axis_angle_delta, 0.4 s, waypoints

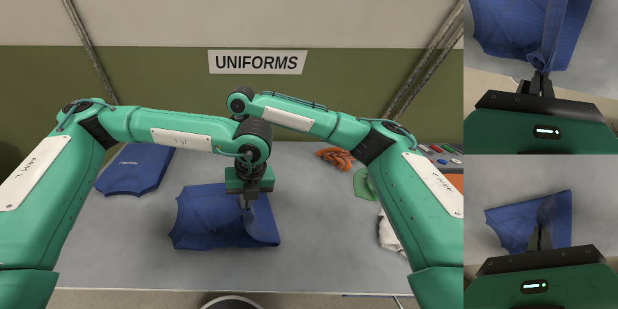R 576 -20 1004, -1 0 -100, 7 -100 0, 5. L 382 -34 1003, 0 0 -100, 7 -100 0, 5. Base. Head 0 40. Camera 140 7 1380, 76 0 -64, 0 -100 1

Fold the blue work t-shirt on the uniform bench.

right position: 0.1 -0.6 0.0; rotation: 1.00 0.02 -0.05 0.4; gripper: 0.0
left position: 0.0 -0.6 0.0; rotation: 0.99 0.06 -0.12 0.4; gripper: 0.4
base: 0.0 -0.1 0.0
